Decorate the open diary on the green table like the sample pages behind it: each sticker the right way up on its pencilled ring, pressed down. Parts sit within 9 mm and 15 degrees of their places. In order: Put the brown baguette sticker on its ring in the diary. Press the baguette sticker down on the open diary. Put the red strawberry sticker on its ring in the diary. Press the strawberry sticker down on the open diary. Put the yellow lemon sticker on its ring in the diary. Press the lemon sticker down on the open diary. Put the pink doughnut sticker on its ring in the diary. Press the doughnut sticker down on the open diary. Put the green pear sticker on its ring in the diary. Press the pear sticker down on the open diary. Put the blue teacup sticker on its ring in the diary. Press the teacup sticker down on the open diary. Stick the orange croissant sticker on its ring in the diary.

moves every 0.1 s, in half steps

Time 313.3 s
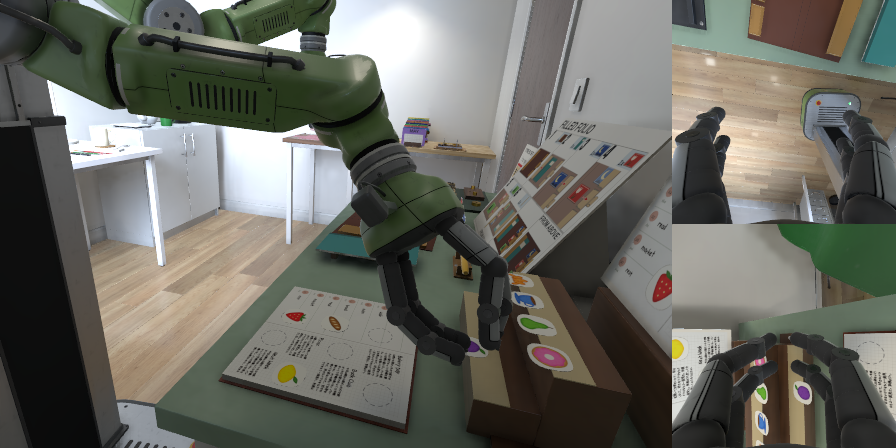C519 R532545315548570447428566521014t518485647i518515647m482515647r482485646e426484338 L485513476500600500485500401126t518574647i518426647m482426647r482574647e422474438

R551514486489500466500t500501500
R538514491491500468500
R524512493493498474500
R512508496495498482500
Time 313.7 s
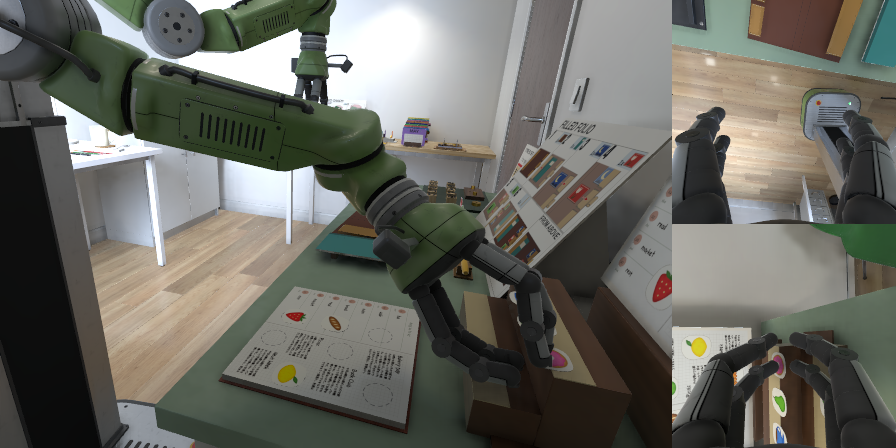C519 R540548313561555443443580516012t518486647i518514647m482515647r482485646e430487339 L485513476500600500485500401126t518574647i518426647m482426647r482574647e422474438

R504504498
R500500500500500496500
hold
hold
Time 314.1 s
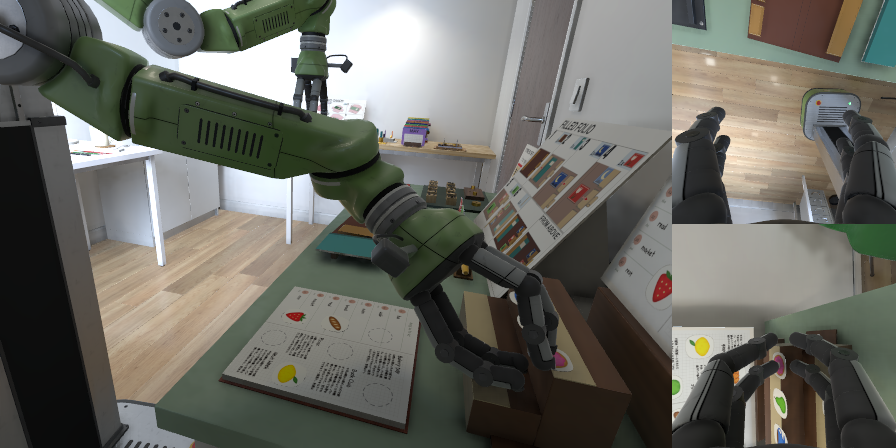C519 R541548313562553443445582516012t518486647i518514647m482515647r482485646e430488339 L485513476500600500485500401126t518574647i518426647m482426647r482574647e422474438

R498498498t500503500i500497500m500497500r500502500
R500496498t500505500i500495500m500495500r500505500
R500494498t500505500i500494500m500495500
R502494498t500505500i500494500m500495500r500505500
R500492498t500505500i500494500m500499500r500505500
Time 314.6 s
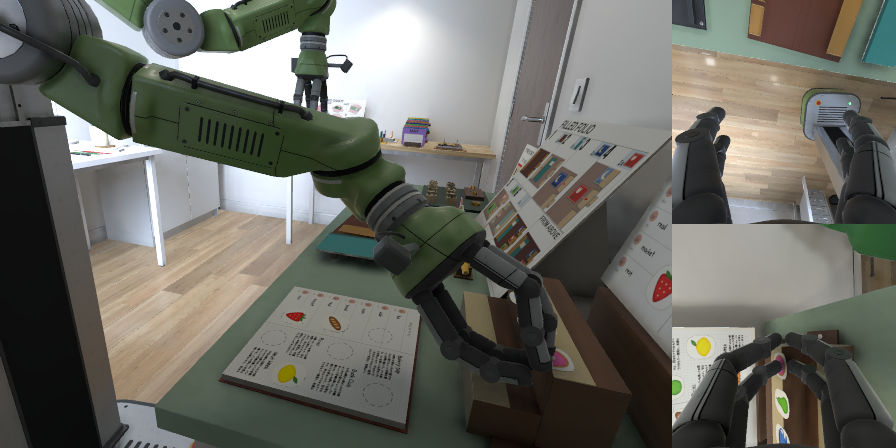C519 R541547312562553443445582516001t518492647i518508647m482510647r482490647e430488339 L485513476500600500485500401126t518574647i518426647m482426647r482574647e422474438

R500492498t500504500m500501500r500505500
R498490498t500501499i500497498m500498499r500501499
R498486500t500503498i500494497m500493498r500504498
R496482500500500504500i500494497
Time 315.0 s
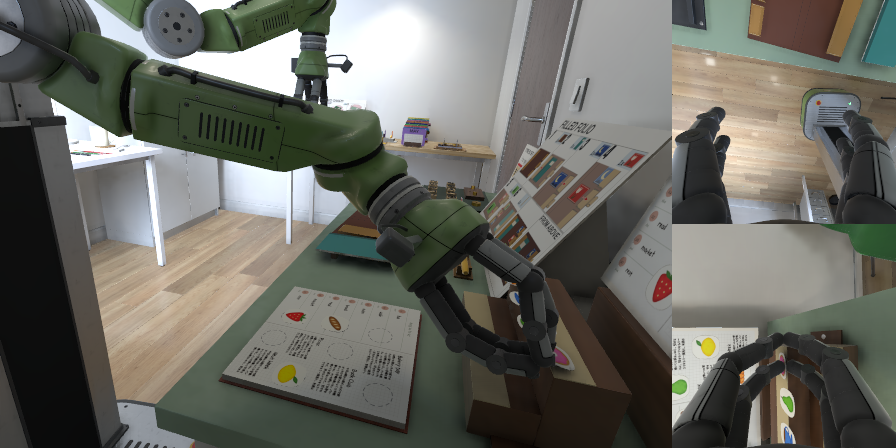C519 R542545312562553443445582516000t518493647i518506647m482508646r482493646e429488339 L485513476500600500485500401126t518574647i518426647m482426647r482574647e422474438

R490478500502500508500t500504498
R474480505505500516500i500494498
R454490510507500522500
R436504510507500524500
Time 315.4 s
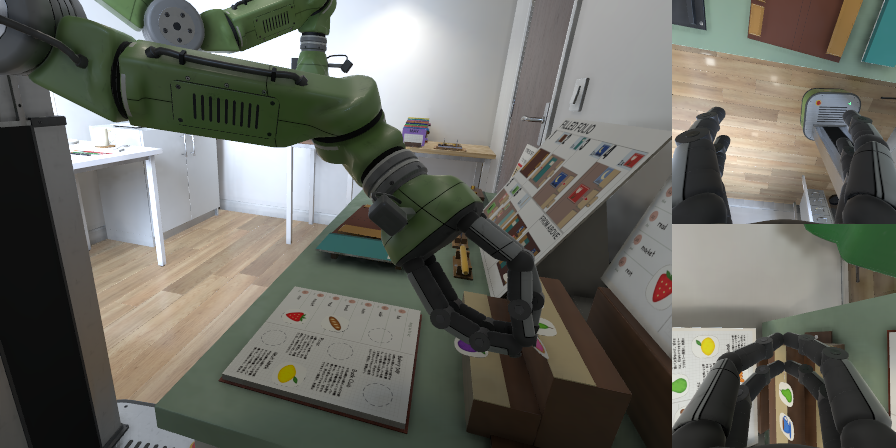C519 R536542314556562445436575518000t518494646i518506647m482507646r482493646e426486339 L485513476500600500485500401126t518574647i518426647m482426647r482574647e422474438

R424516511507500524500t500504499
R422528509507500524500r500504498
R424538507507502526500
R434544505507502526500t500503498i500495497
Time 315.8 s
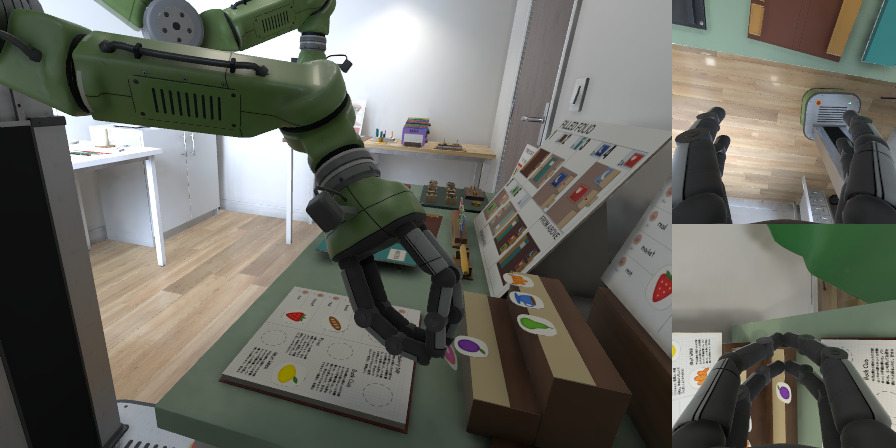C519 R520548316544573448424561522000t518494647i518506647m482507646r482493646e417486338 L485513476500600500485500401126t518574647i518426647m482426647r482574647e422474438

R448544504507500524500
R462540503507500524500
R474532503509502526500i500495498
R484522501509502526500
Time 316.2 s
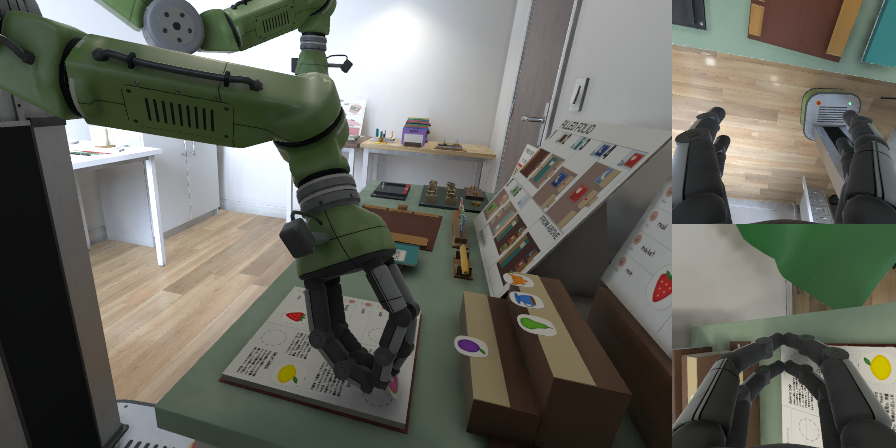C519 R511557317529583452414545525000t518493646i518506646m482507646r482493646e418485337 L485513476500600500485500401126t518574647i518426647m482426647r482574647e422474438

R492514500507500524500
R496506500505500514500
Ri500496498m500496498
Rt500502499
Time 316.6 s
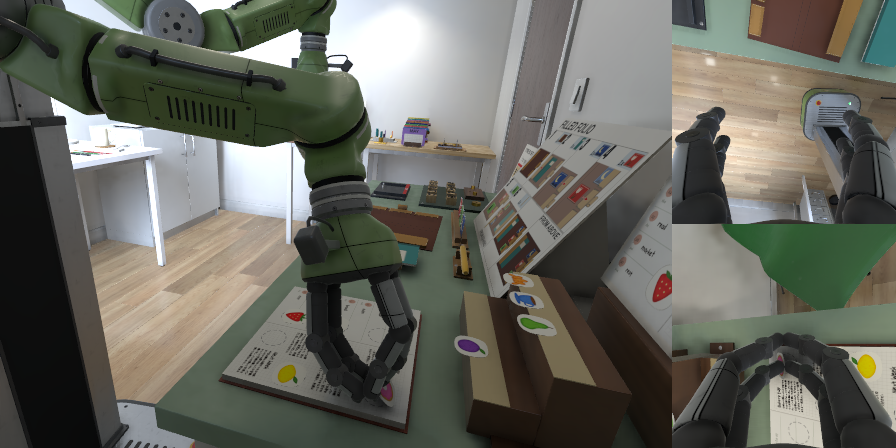C519 R510559317520587455410534527000t518493646i518506646m482507646r482493646e423484338 L485513476500600500485500401126t518574647i518426647m482426647r482574647e422474438

hold
hold
Re508490502
hold
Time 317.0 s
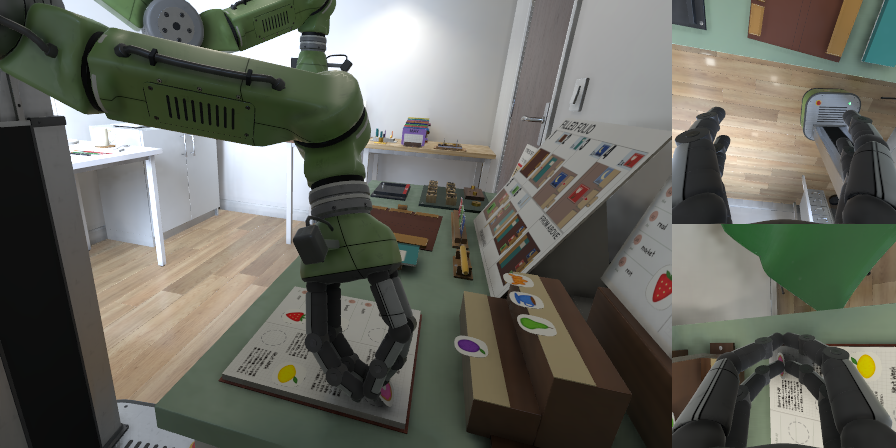C519 R510559317520587455410534527000t518493646i518506646m482507646r482493646e423484338 L485513476500600500485500401126t518574647i518426647m482426647r482574647e422474438

R498504500502500510500t500501499i500498499m500497499r500503499
R496510500507500526500t500495500i500505500m500503500r500497500
R498514498509500536500t500489500i500512500m500509500r500491500
R500516498511500538500t500489501i500513501m500509500r500490501
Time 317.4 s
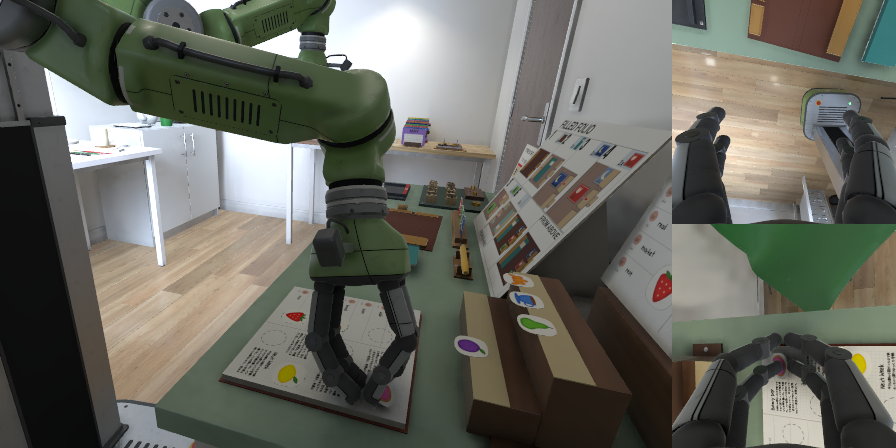C519 R509561318506591459406519528006t518488646i518510646m482512647r482490646e432481338 L485513476500600500485500401126t518574647i518426647m482426647r482574647e422474438

R500512498511500536500i500509501m500507500r500491501
R500508500511500534500m500506500
R496508500509500528500i500501500m500508501r500498500
R492510500505500518500m500505501r500497502
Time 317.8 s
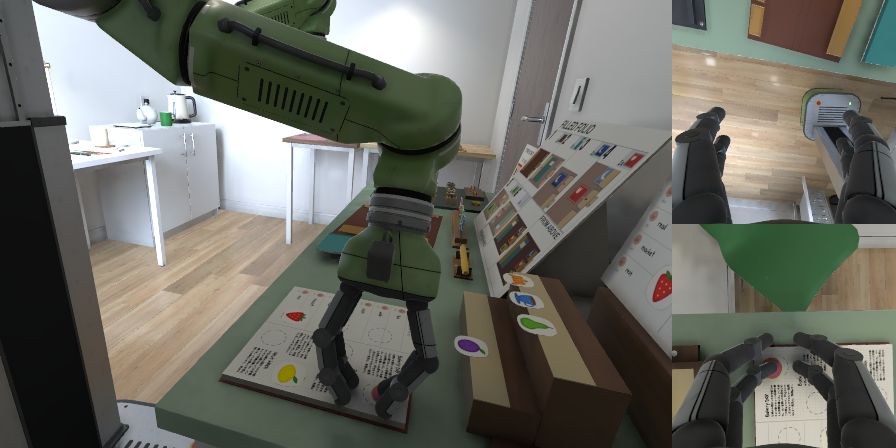C519 R509562317484593466404494528022t518481647i518519647m482519646r482484645e448474337 L485513476500600500485500401126t518574647i518426647m482426647r482574647e422474438

R488512500502500510500t500501499m500500501r500497502
R488512500t500501500
Rm500497500r500497503
Rr500497503
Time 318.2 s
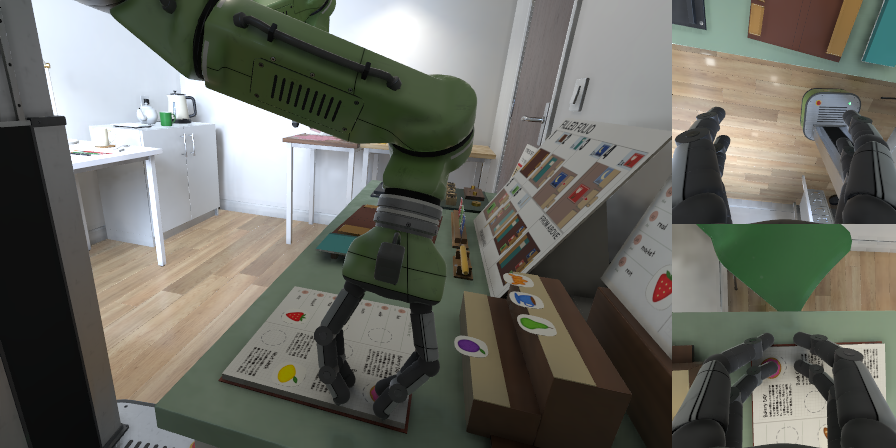C519 R509562318481593467405490528021t518482647i518519647m482519647r482486644e451473336 L485513476500600500485500401126t518574647i518426647m482426647r482574647e422474438

Rr500493504
hold
Rt500501500i500499500m500499500
R492504500496500492500t500502499i500498499m500498499r500496502
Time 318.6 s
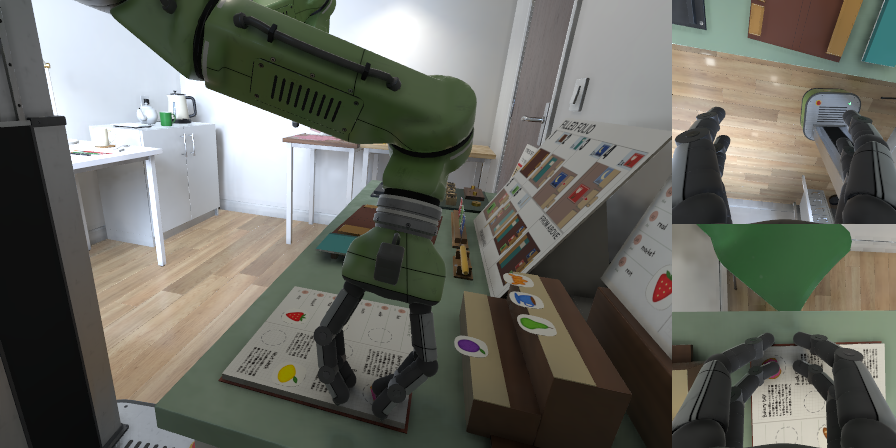C519 R509562318481593467405491528020t518482647i518518647m482518647r482487644e451473336 L485513476500600500485500401126t518574647i518426647m482426647r482574647e422474438

R490490502491500476500t500508497i500489496m500489496r500505499
R498474504489500466500t500515494i500479491m500478491r500516494
R510456510489500462500t500520490i500471485m500471485r500527486
R527450515489500462500t500515493i500479489m500479489r500521489
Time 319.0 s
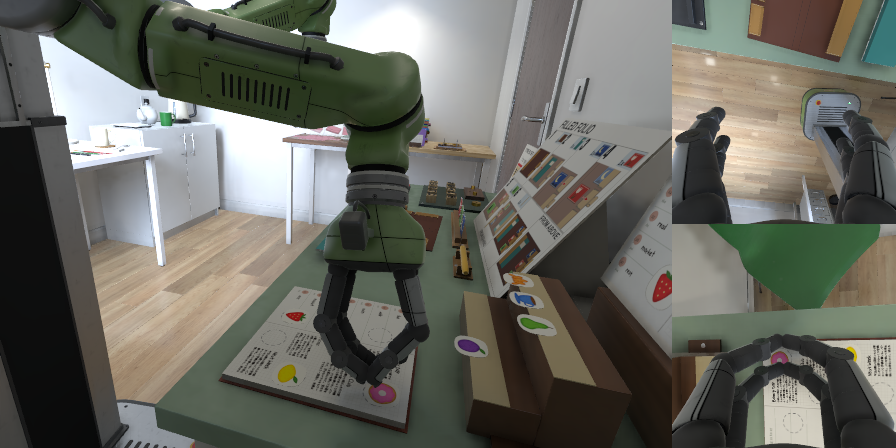C519 R511556319503592460405516528000t518493642i518504641m482505642r482494642e436478338 L485513476500600500485500401126t518574647i518426647m482426647r482574647e422474438

R543450520489500462500t500492504i500510505m500510504r500492504
R555456522489500462500i500512506m500511505r500491504
R561466520489500462500t500492503i500511505r500491504
R565476517489500462500
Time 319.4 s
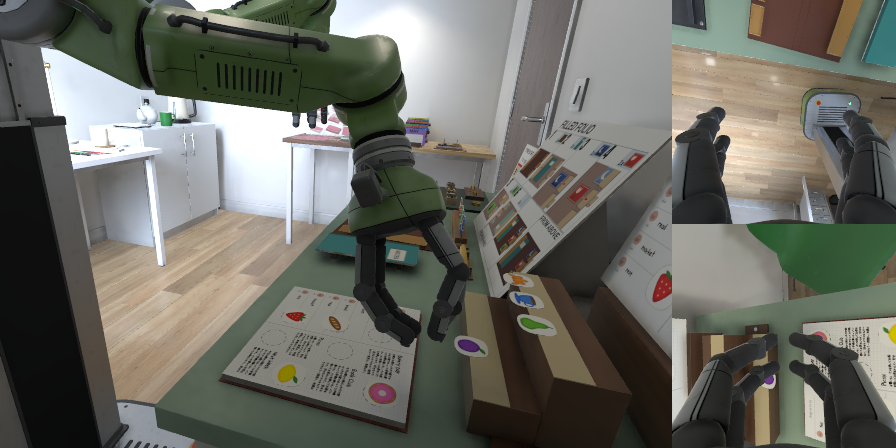C519 R524548324528584453414543526013t518485646i518514646m482514647r482486646e432480340 L485513476500600500485500401126t518574647i518426647m482426647r482574647e422474438

R567482515489498462500t500499500
R562492510489498462500
R558500504489500462500t500501500i500499500m500499500r500501500
R548506500491500462500
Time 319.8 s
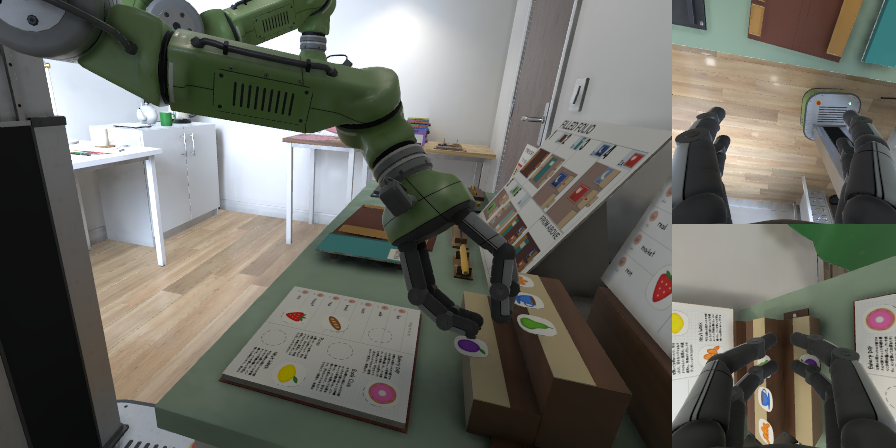C519 R538546325548569446429567521014t518485646i518515647m482515647r482485647e435482343 L485513476500600500485500401126t518574647i518426647m482426647r482574647e422474438

R538512497491498462500
R524512495491498466500
R514508495493498476500
R506504498495500486500
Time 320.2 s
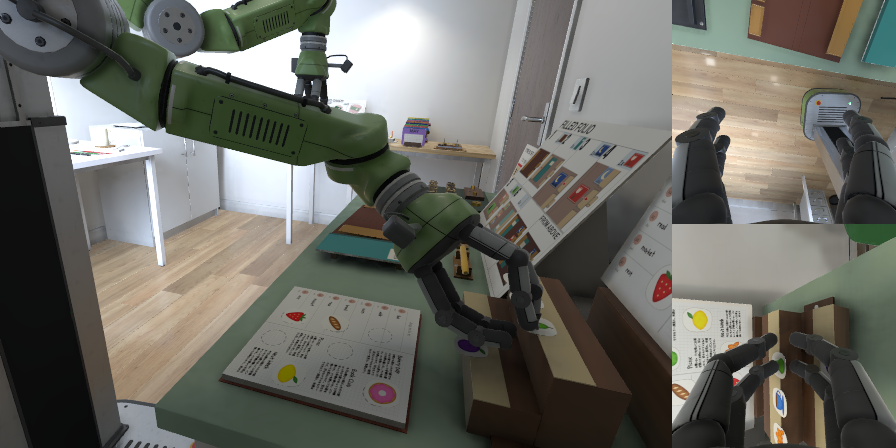C519 R544548325562554443444581516013t518486646i518514647m482514647r482486647e435486344 L485513476500600500485500401126t518574647i518426647m482426647r482574647e422474438

hold
R498500498
hold
Ri500499500m500499500r500501500
R498498498t500504500i500495500m500495500r500505500
R500496498
